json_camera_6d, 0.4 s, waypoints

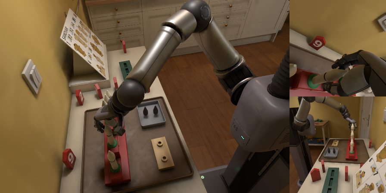R -119 111 605, 7 73 69, -94 -18 28, 29, tips 13 18 105, 20 60 105, 5 60 105, -8 34 53. Base. Camera 666, -6 -73 -68
{"arm": {"position": [-0.119, 0.111, 0.605], "rotation": [-0.328, 0.664, -0.672, -0.942, -0.181, 0.281], "gripper": 0.029, "thumb": [0.013, 0.018, 0.105], "index": [0.020, 0.060, 0.105], "middle": [0.005, 0.060, 0.105], "ring": [-0.008, 0.034, 0.053]}, "base": [0.000, 0.000, 0.000]}

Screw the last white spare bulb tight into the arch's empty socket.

{"arm": {"position": [-0.118, 0.109, 0.606], "rotation": [0.643, 0.498, -0.582, -0.764, 0.478, -0.434], "gripper": 0.030, "thumb": [0.013, 0.018, 0.105], "index": [0.020, 0.060, 0.105], "middle": [0.005, 0.060, 0.105], "ring": [-0.008, 0.033, 0.055]}, "base": [0.000, 0.000, 0.000]}
